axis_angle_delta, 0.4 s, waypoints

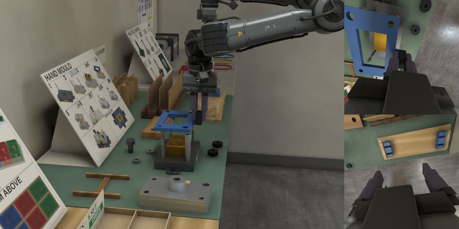R 249 -200 284, 0 0 -100, 0 -100 0, 94. L 242 273 141, 0 0 -100, -100 1 0, 18. Base. Camera 148 1473 536, 13 -94 -31, -99 -14 1

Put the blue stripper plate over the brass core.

right position: 0.1 0.1 0.0; rotation: 0.09 -1.00 -0.03 0.1
left position: -0.8 -1.0 -0.7; rotation: -0.63 -0.77 -0.03 0.5; gripper: 0.0
base: 0.0 0.0 0.0
